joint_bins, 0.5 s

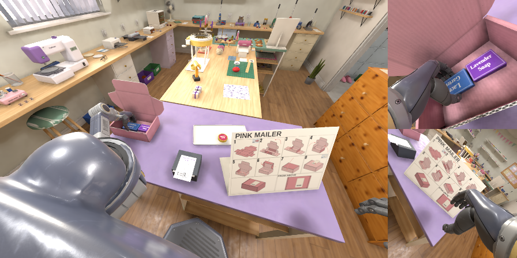R joints 102 74 -76 107 111 -74 -47, 378 -340 1012, 12 13 -98, 65 73 18, 60, tips 15 9 125, 21 84 126, 4 84 125, -13 85 121, -28 87 109. L joints 86 50 -40 53 53 -66 -41, 372 691 821, 0 0 -100, -95 -32 0, 50, tips 15 -13 124, 21 -77 125, 4 -78 125, -13 -78 122, -28 -74 109. Torso joints 571. Base. Head 32 48. Camera 99 42 1431, 56 36 -74, 53 -85 0

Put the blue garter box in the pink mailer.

128 128 128 128 128 128 128 159 128 128 128 128 128 128 128 128 128 128 128 128 128 128 128 128 128 128 128 128 128 128 156 128 143 129 128 119 129 128 121 129 128 122 129 128 124 128 128 128 128 128 128 128
